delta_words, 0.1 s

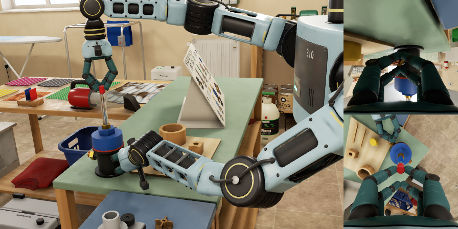R -221 278 1084, 0 100 -1, -97 0 -24, 11, tips 19 -14 130, 19 14 130, -19 6 128, -19 -7 128. L -161 499 1012, -38 54 75, -89 0 -45, 0, tips 19 5 129, 19 -5 128, -19 -5 128, -19 5 128. Base. Camera 548, -2 33 94, 100 5 0

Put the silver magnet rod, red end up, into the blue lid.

R left 1 down 25 close 11t500507498i500489496m500495497r500506498 L right 0t500496498i500507497m500507497r500493497 B500500500
